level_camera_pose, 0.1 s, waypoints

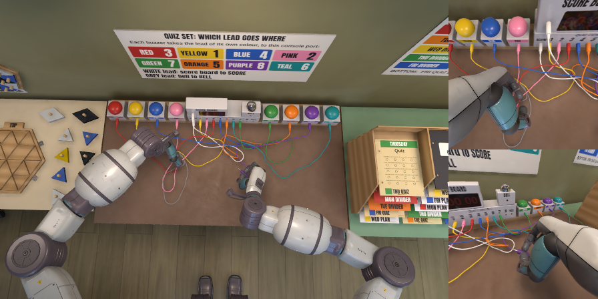R 92 1148 150, -33 90 28, 65 0 76, 0, tips 25 44 133, 28 68 136, 9 56 78. L -184 1138 203, 44 75 -50, 35 -65 -67, 10, tips 24 -36 133, 26 -80 135, 9 -55 93. Base. Camera 1236, 1 98 22, 100 -1 0
R523787287467590528565500576000t500500500i500500500m500500500 L454784301544575450535435433010t500500500i500500500m500500500 B500500500

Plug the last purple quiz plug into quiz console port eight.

R527787292474591533578499562000t503519489i504481487 L454784301544575450534435432011t500501500i499500501 B501500500
